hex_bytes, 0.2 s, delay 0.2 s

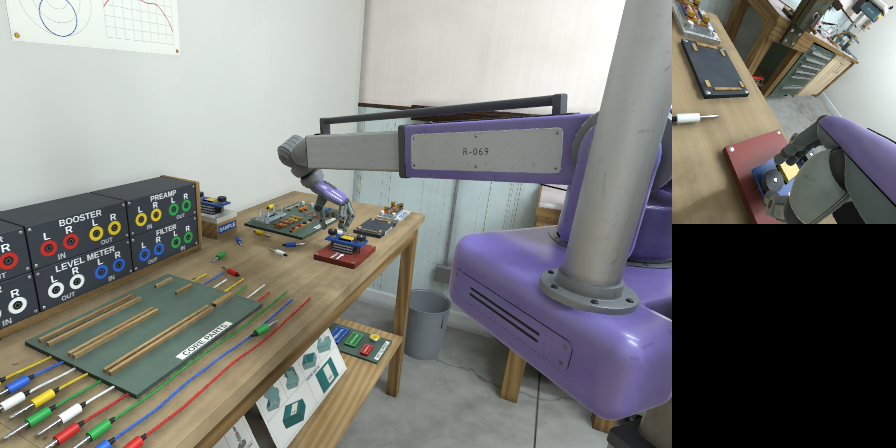R 11 386 1132, 0 100 0, 100 0 7, 36, tips 15 25 122, 24 70 123, 7 81 124, -9 32 78, -18 32 70. Base. Camera 466, 2 32 95, 100 -5 0

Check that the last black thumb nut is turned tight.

7758897F98057F33F4AC18008008008008008007FC7E87FD800800800800800800800800800
